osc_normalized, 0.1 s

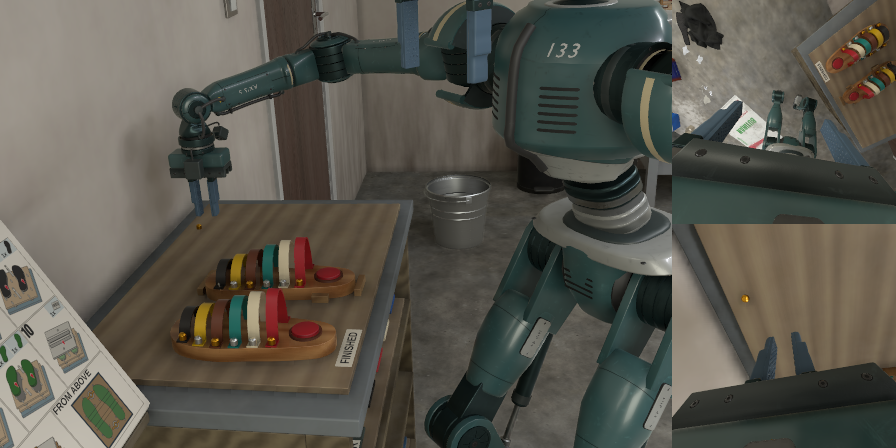R 454 -546 79, 0 1 -100, -76 64 1, 22. L 390 146 444, 0 0 -100, 0 -100 0, 110. Base. Camera 897 823 605, -43 -82 -38, -87 49 -7

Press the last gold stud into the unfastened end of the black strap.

[0.001, -0.111, -0.050, 0.000, 0.000, 0.000, 0.60, 0.000, 0.000, 0.000, 0.000, 0.000, 0.000, -1.00, 0.000, 0.000, 0.000]
